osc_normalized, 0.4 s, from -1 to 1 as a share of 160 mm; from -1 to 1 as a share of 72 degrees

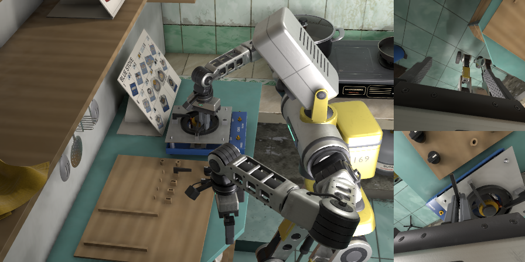R 323 -392 150, 0 -2 -100, 82 -57 1, 5. L 340 250 321, 0 0 -100, 0 -100 0, 110. Base. Camera 467 1188 1338, -6 -79 -61, -99 11 -5

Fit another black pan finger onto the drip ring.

[-0.348, -0.390, -0.002, 0.004, -0.005, -0.540, 1.00, 0.000, 0.000, 0.000, 0.000, 0.000, 0.000, -1.00, 0.000, 0.000, 0.000]
